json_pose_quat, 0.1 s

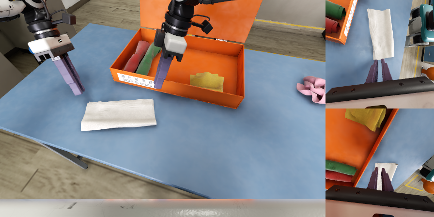R 502 15 96, -18 28 -94, -98 -9 16, 13. L 490 285 75, -38 -22 -90, -91 -8 41, 13. Base. Head 0 55. Camera 142 0 460, 57 0 -82, 0 -100 0
{"right": {"position": [0.502, 0.015, 0.096], "rotation": [0.041, -0.722, 0.672, 0.163], "gripper": 0.013}, "left": {"position": [0.490, 0.285, 0.075], "rotation": [0.216, 0.731, -0.643, -0.072], "gripper": 0.013}, "base": [0.000, 0.000, 0.000], "head": [-0.001, 0.959]}

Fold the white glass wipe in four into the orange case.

{"right": {"position": [0.501, 0.010, 0.103], "rotation": [0.047, -0.728, 0.667, 0.154]}, "left": {"position": [0.489, 0.284, 0.077], "rotation": [0.194, 0.739, -0.643, -0.055], "gripper": 0.017}}
